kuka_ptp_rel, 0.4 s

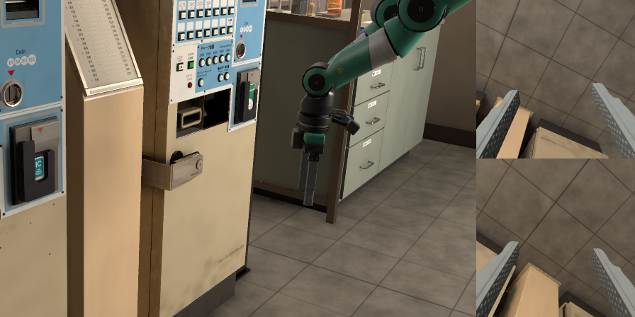R joints 4 30 19 0 -48 -4, 331 -220 242, 0 0 -100, 0 100 0, 80. L joints -18 42 14 0 -55 18, 387 77 308, 1 0 -100, 0 100 0, 80. Torso joints 388. Base. Camera 624 1404 804, -6 -95 -31, -100 4 7

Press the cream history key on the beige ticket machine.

R: PTP_REL {A1 0.01, A2 0.01, A3 0.06, A4 0.00, A5 -0.12, A6 -0.01}
L: PTP_REL {A1 0.00, A2 -0.05, A3 0.19, A4 0.01, A5 -0.20, A6 -0.01}
SET_torso({t1 -40.0})
